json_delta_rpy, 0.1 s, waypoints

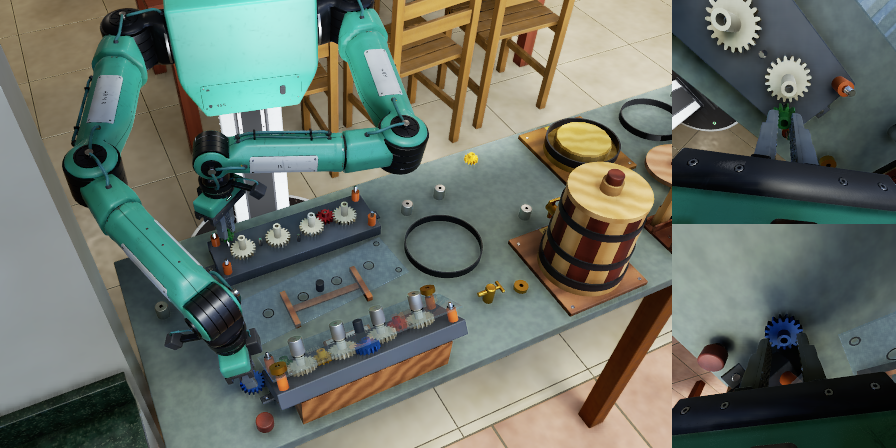R 789 -105 39, 0 17 -98, -100 -1 0, 29. L 460 -109 79, 0 0 -100, 75 -66 0, 14. Base. Camera 1423 -75 1092, -67 14 -73, 21 98 -1

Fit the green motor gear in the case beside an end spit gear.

{"right": {"position": {"x": 0.2, "y": 1.6, "z": -10.6}, "rotation": {"roll": -0.3, "pitch": -0.1, "yaw": 0.9}}, "left": {"position": {"x": 0.2, "y": -1.3, "z": -7.7}, "rotation": {"roll": 0.1, "pitch": -0.3, "yaw": -0.5}, "grip": 0.00}}
